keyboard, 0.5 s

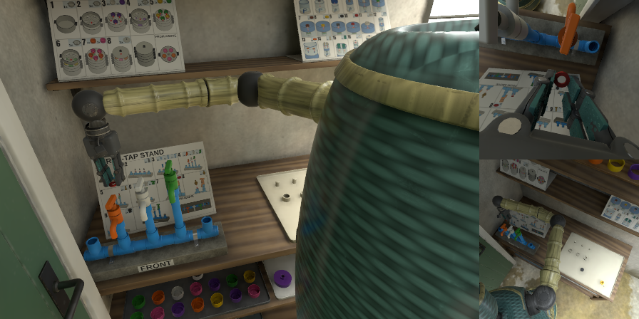R -412 439 704, 1 100 -1, -100 1 -10, 24. Base. Camera 722, -2 48 88, 100 4 0

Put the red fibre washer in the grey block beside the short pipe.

> a56 f59 s61 q5 x24
